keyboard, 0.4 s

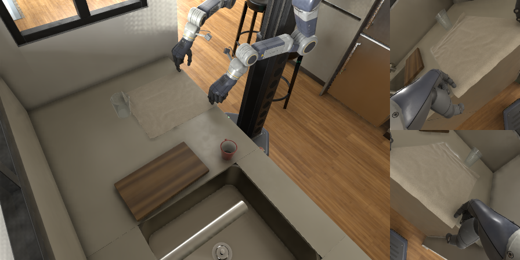R -39 823 1025, 7 100 6, -74 9 -67, 28, tips 15 17 124, 15 77 125, 6 44 74, -10 40 66, -22 39 60. L 119 822 803, 8 100 4, 89 -9 45, 28, tips 15 -17 125, 15 -77 126, 6 -44 75, -10 -40 66, -22 -39 60. Camera 1795, 1 79 61, 100 -2 0

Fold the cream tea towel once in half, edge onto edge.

R> d2 x2 index 0 -1 0 L> d2 x1 index 0 1 -1
